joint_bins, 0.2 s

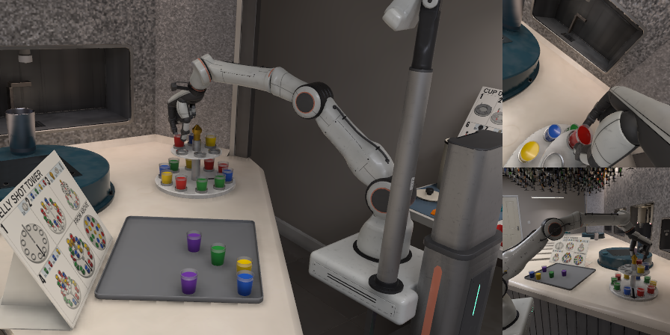R joints -14 44 46 -31 65 6, 862 176 183, 0 0 -100, 100 -9 0, 20, tips 22 37 176, 21 94 178, 9 64 89, -14 61 80, -31 59 72. Torso joints 455. Camera -687 1247 719, 69 -64 -33, -66 -74 6

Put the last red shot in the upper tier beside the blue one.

128 128 131 129 125 129 12 128 121 129 127 135 129 128 128 128 128 128 128 128 128 128 128
